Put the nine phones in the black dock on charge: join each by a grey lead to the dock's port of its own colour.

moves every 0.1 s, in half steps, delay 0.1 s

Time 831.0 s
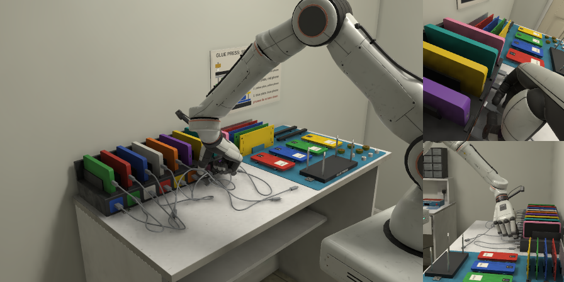C519 R499638550472594520573507568006t524546654i525585656m509562606r486557594l470555584e559511462

R500498500493508493500i499503501
R502498500494506496500i499503501
R502500500
Ri500501500
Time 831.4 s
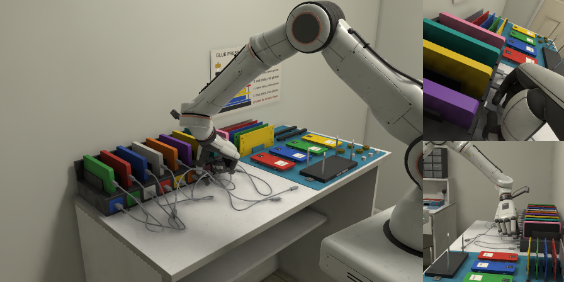C519 R499638550479596517578506563006t524547654i525586656m509562606r486557594l470555584e557515463

hold
hold
R502498502t500505500i500496500
hold
R502496502502498500500i500496500
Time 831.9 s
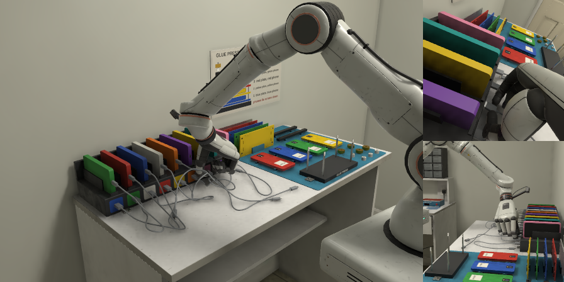C519 R499638550479596517578506562003t524549655i525585656m509562606r486557594l470555584e557515463

R502496500t500499500i500499500
Rt501503498i501496498m500500498r500500498l500500499
Rt502508496i502492496m500499495r500500496l501500496
Rt502512494i502489494r500500496l501501496
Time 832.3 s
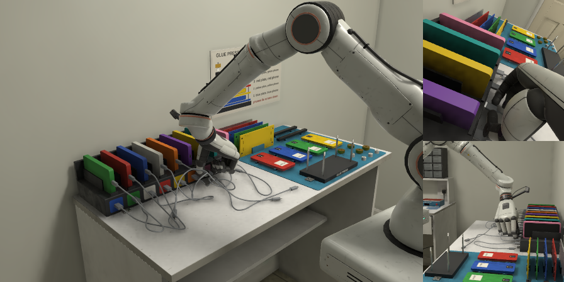C519 R499638550479596518577505563001t524550654i526583656m509562604r486557593l470555584e557515463

Rt501510495m500500495r500500496l501501496
Rt501511496i501489495m500500495r500500496l501501496
Ri502489495r500501496
Rt502514494i503486493m500500496r500501496l500501497
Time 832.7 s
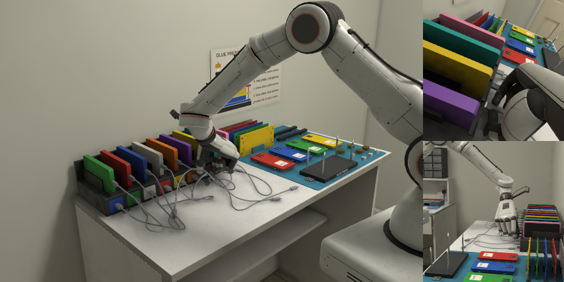C519 R499638550479596518577505563000t524551654i526583656m509561597r486557587l470557578e557515463

R502498500t504523488i505478487m500500496r500501496l500501497
R500496502t504527485i505474484m500500496r499501496l500501497
Rt505528484i506473483m500501496
R500494504r499502498l500501498
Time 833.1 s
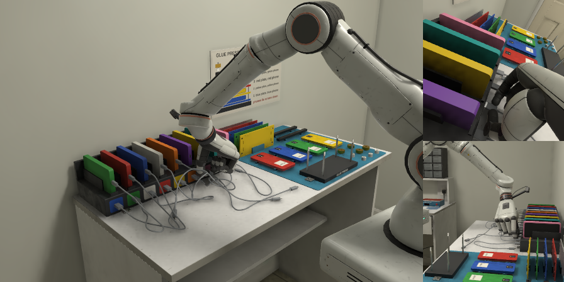C519 R499637550479596518578505563000t524551654i526583657m509561592r486558582l470558574e557515463

Rm500502498r500502498
R498494506t505528484m500502498l500501499
R495494508r500502498
R493494507
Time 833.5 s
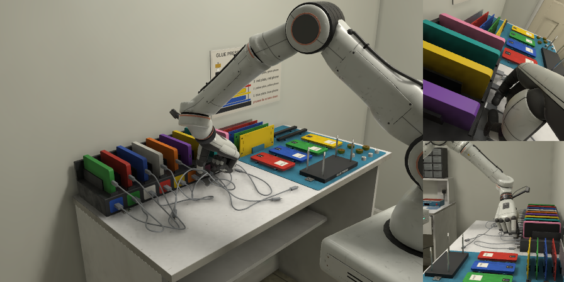C519 R499637550479596517578505563001t523551654i525583657m509564589r486560580l469559573e557515463

hold
hold
R494492506
R492490505
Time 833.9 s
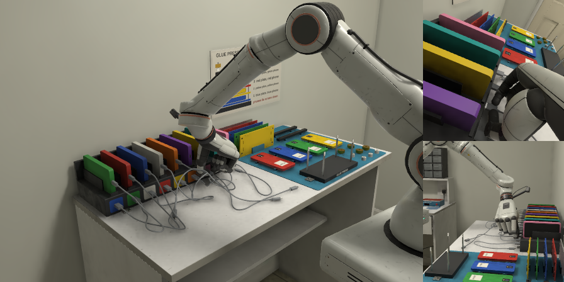C519 R499637550479596518578505563001t523552654i525583657m509564589r486561579l469559572e557515464

R491490507
R491490507
Rt507526485i506472481
R492492505
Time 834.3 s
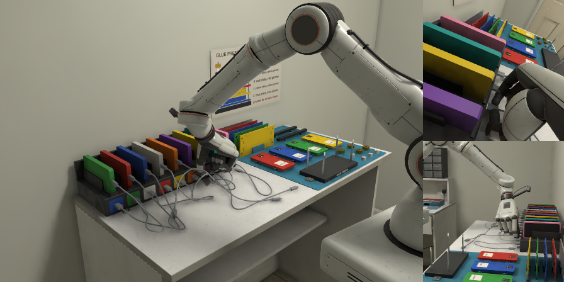C519 R499637551479596517578506562000t521553654i525583657m509564589r486561579l469559572e557515464

hold
hold
R490492505502500502500
R488492505502502502500
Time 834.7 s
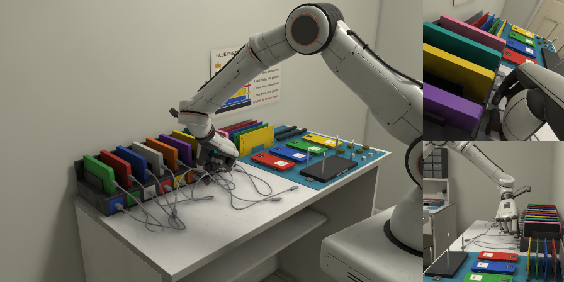C519 R499637551479596517578506562000t521554653i526583657m509564589r486561579l469559572e556515464

R483492507500504500500
R483492507500504500500t509525486
R481492509502502500500t508525485
R481492509502502500500
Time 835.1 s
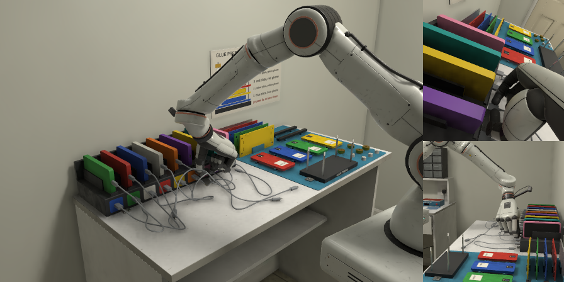C519 R498637551480596518581506559000t521554653i526583657m509564589r486561579l469559572e556517464

R479492510
R479492512
hold
hold
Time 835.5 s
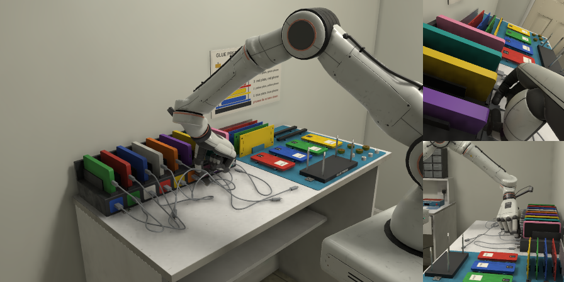C519 R497637552480596518582506557000t519555652i526584658m509564589r486561579l469559572e555518465

hold
R488490505t507519491i505477487
R490490501t502507497i501492496
R494492498t500499500i501500500
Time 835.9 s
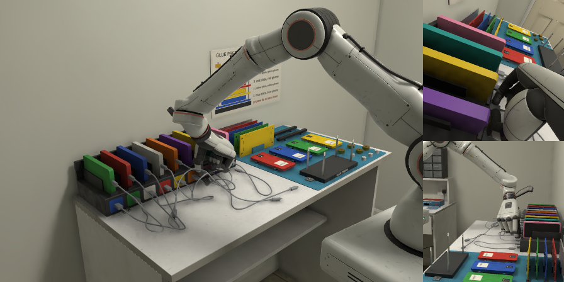C519 R497637552480596518582506557000t519554653i525584658m509564589r486561579l469559572e555518465

R496492496t500498500i500501500
Rt500497500i501500499
Rt500497500i500500499
R500498498502498500500t500496500i500501499
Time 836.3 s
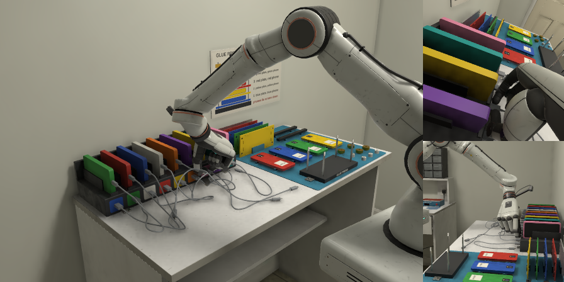C519 R496636552480596519581506558002t519553653i525588659m509564589r486561579l469559572e555517464

R502500496504494502500i500501499
R511500491506492504500i500500498
R517500485508488505500
R517502485507486507500
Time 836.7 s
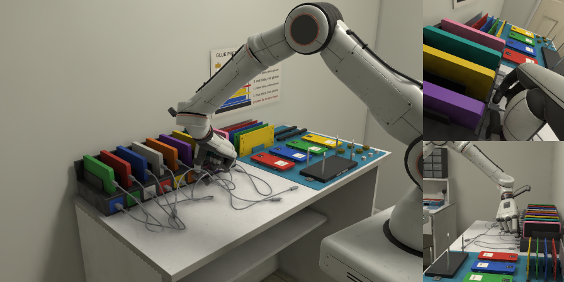C519 R497636551477595521578506562006t519549653i525589657m509564589r486561579l469559572e556515463

R513502489507488507500i500500501
R511502493507488507500
R508500495507488507500t501500500m500499503r500499502l500499502
R506500496i500499500
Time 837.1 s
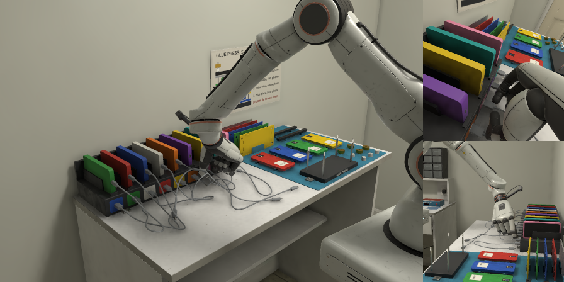C519 R499637548470593523571505570007t519549653i525589658m509564589r486561579l469559572e560510460

R504498498502498500500t501499501m500499503r500499502
Rt502499501m500499505r500499503l501498503
Rm500499505l501498503
Rt504501501i500496499m500499512r500498511l501498510
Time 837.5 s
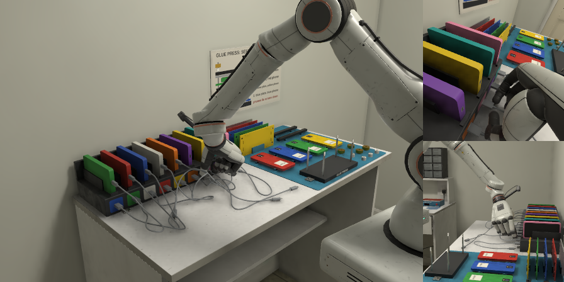C519 R500637548469592524570505572006t521548653i525589658m509562594r486559583l469557576e561509460

R508500495t503504501i501494499r500498510
R515502491498502502500i500499499
R515502493
Rt500498500i500499500
